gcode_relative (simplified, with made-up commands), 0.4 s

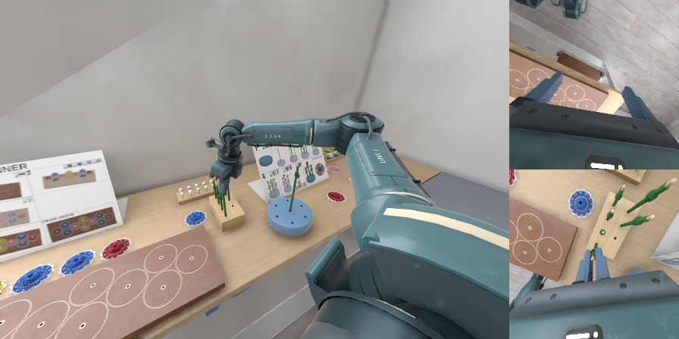R 513 -302 180, 24 10 -97, 37 -93 0, 7. L 338 331 235, 0 0 -100, 0 100 0, 110. Base. Head -43 30. Camera 96 -61 523, 64 -59 -50, -68 -73 0

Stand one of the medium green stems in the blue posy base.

T1 G91 G1 X0.0 Y0.0 Z11.4 A0.0 B0.0 C0.0 S0.4
